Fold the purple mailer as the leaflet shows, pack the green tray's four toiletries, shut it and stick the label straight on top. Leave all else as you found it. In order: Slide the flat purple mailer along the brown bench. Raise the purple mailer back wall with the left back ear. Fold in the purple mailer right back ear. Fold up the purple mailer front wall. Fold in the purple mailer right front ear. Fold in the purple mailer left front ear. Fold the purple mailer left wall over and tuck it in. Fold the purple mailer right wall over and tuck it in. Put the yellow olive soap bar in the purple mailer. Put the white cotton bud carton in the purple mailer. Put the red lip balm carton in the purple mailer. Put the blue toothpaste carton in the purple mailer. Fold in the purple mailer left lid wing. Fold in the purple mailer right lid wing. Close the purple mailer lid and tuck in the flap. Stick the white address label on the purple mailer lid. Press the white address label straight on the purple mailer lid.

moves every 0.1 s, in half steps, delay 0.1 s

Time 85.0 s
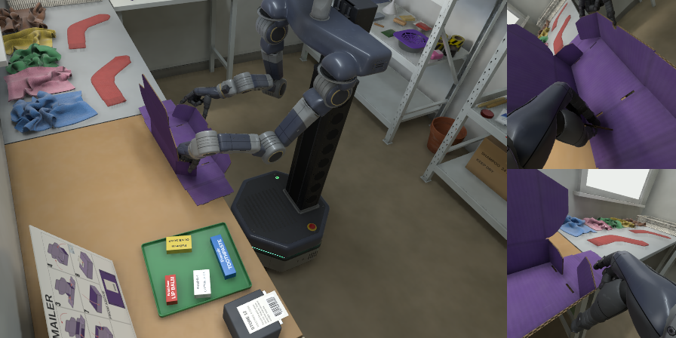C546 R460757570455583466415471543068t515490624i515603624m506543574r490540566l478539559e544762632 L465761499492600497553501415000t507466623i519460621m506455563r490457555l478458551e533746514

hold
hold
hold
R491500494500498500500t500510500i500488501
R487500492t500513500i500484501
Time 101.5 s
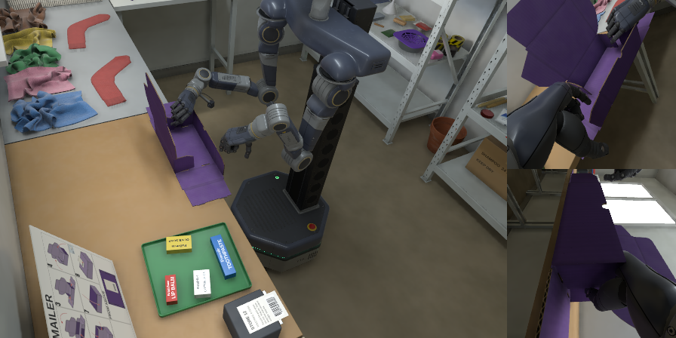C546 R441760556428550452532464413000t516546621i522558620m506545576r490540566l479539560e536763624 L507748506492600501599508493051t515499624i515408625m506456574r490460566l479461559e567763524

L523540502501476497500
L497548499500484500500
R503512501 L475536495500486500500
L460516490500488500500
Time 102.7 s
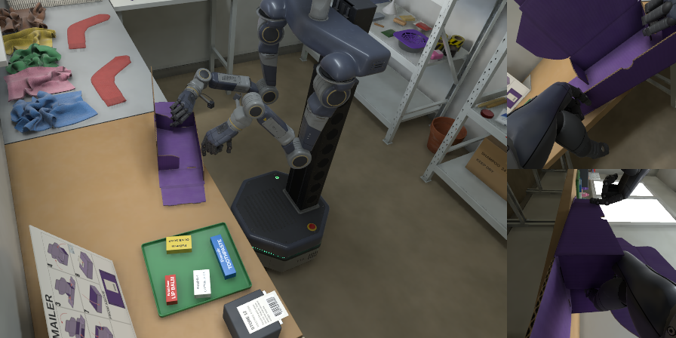C546 R440761557427551453531464412000t516547621i523560622m506544575r490540566l479539560e537763624 L486755520500600501594500533051t515499624i515409626m506456574r490460566l479461559e562762526

R506512498 L503500563500476500500
L509500554500478500500i501497499
L509502532500486500500
Li500500499
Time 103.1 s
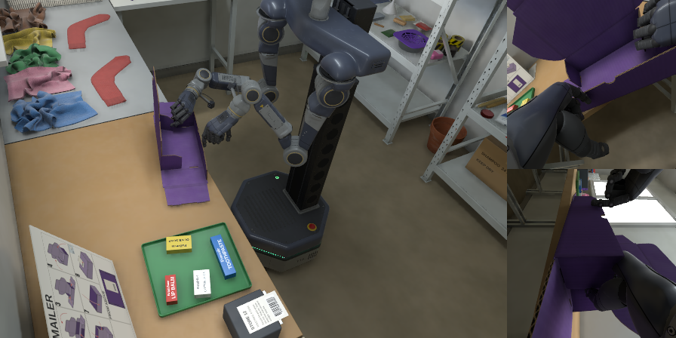C546 R441761557428551453532463412000t516547621i523560622m506544575r490540566l479539560e537763624 L487755529499600501589500545053t515499624i516406625m506456574r490460566l479461559e561762529

Li499501500
Li499502500
hold
hold
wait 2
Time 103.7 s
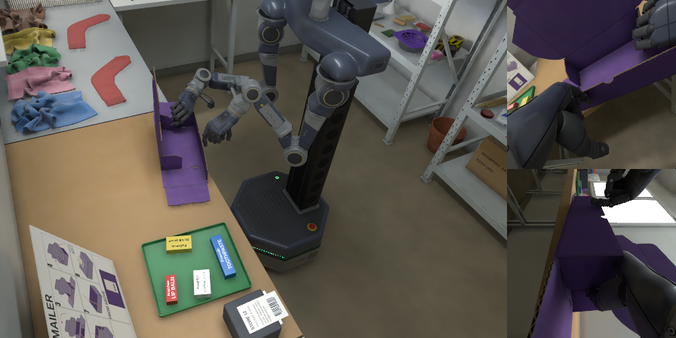C546 R441761557428551453532463413000t516547621i523560622m506544575r490540566l479539560e537763624 L487756529500600501589500545052t515499624i515408625m506456574r490460566l479461559e561762529

hold
hold
L502500499
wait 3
L508478495t500492500i500510501
L514458488t500488500i500514501
L510458475496504498500t500489500i500513500
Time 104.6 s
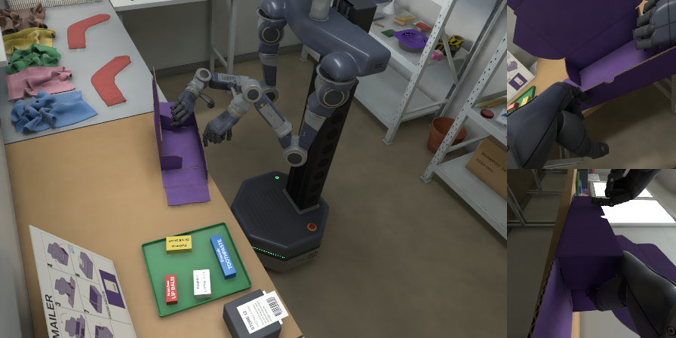C546 R441761557428551453532463413000t516547621i523560622m506544575r490540566l479539560e537763624 L488751527499600501589500545041t515492625i515416626m506456574r490460566l479461559e558761528

L501470461491510497500t500490500i500510500
L491480442484516494500t500490500i500512500
L481486424477522491500t500491500i500511500
L475492414476524492500t500491500i500507500
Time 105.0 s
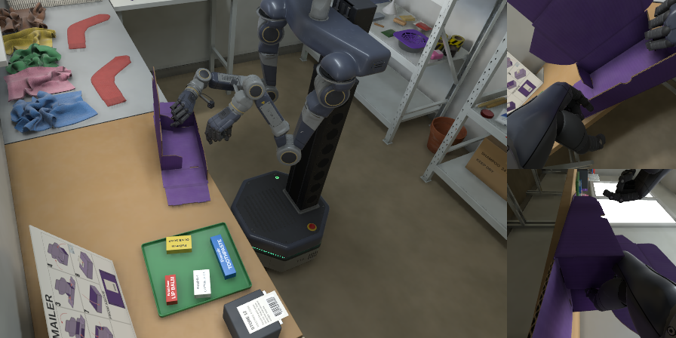C546 R441761557428551453532463413000t516547621i523560622m506544575r490540566l479539560e537763624 L487746517503600492593501537024t515481625i515429626m506456574r490460566l479461559e552758525

L473496415478522493500t501497500i501506499
L475506428485514495500t501488497i502515496m500500498r500500498l500499498
L476518444t500498499i500502499m499500500r500501500l500500501
L483530466497500499500t501491498i501506498m500500499r500500499l500500499
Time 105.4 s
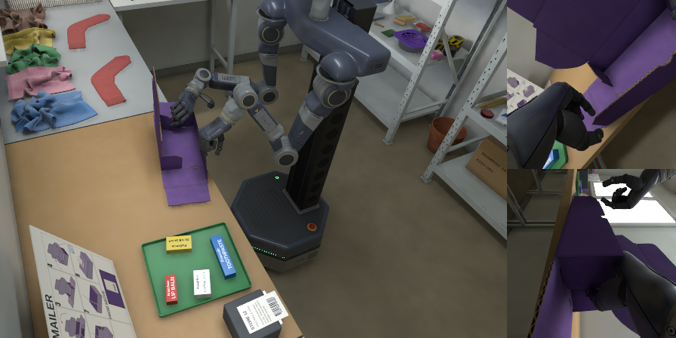C546 R441761557428551453532463413000t516547621i523560622m506544575r490540566l479539560e537763624 L481747500506597478597500524007t515471623i516442624m506456573r490460565l479461558e550757521

L491538487t500502501i499492502m500500501r500500501l500500501
L499540498
L503538501
L503524501
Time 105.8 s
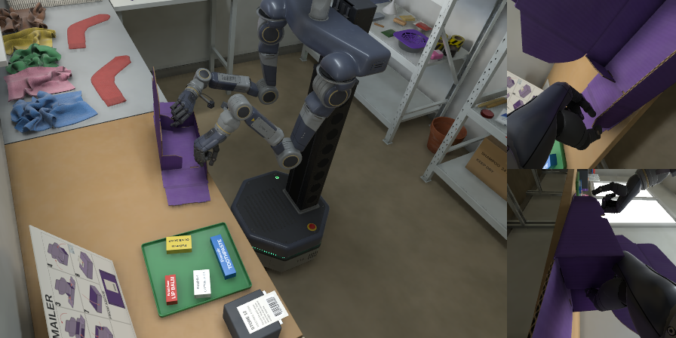C546 R441761557428551453532463413000t516547621i523560622m506544575r490540566l479539560e537763624 L479755496506597477597499524010t515471624i515436625m506456574r490460566l478461559e555759522

hold
hold
hold
Lt500496500i500505500
hold
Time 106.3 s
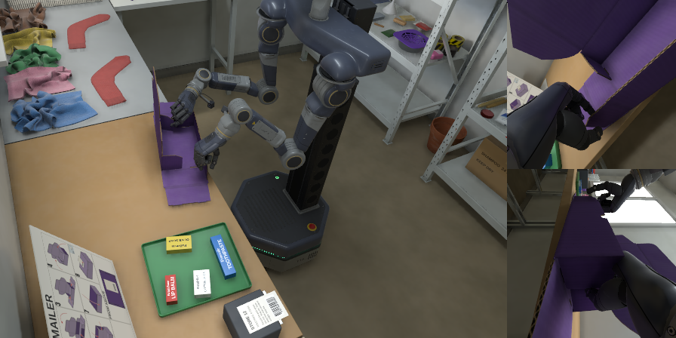C546 R441761557428551453532463413000t516547621i523560622m506544575r490540566l479539560e537763624 L479757496506597477597500524009t515470624i515437626m506456574r490460566l478461559e556760522

Lt499496500i500505500
Lt500497500i501505500
Lt500497500i501505500
Lt500497500i501505500
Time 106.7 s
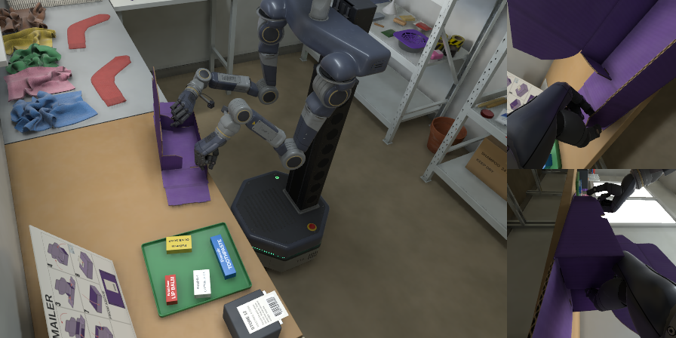C546 R441761557428551453532463413000t516547621i523560622m506544575r490540566l479539560e537763624 L479757496506597477597500524001t515466624i516443626m506456574r490460566l478461559e556760522

Lt500497500i500505500
Lt500497500i500505500
Lt500496500
Lt500496500i501503499
